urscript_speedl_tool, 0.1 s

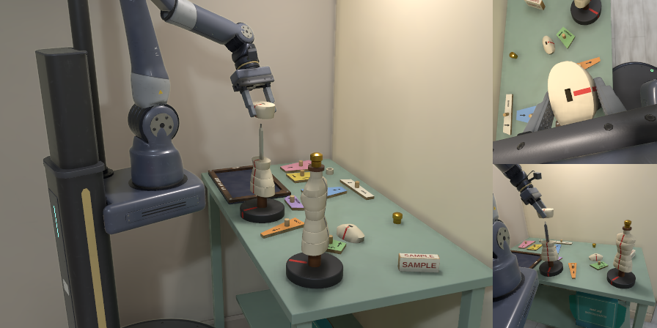R 37 323 1453, 28 85 -45, -86 1 -52, 56. Base. Camera 638, -1 31 95, 100 2 0

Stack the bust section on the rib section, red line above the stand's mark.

speedl(in_tool([-0.012, 0.011, 0.007, -0.04, 0.04, 0.02]), a=5)
rq_move(139)
set_base([0.000, 0.000, 0.00])
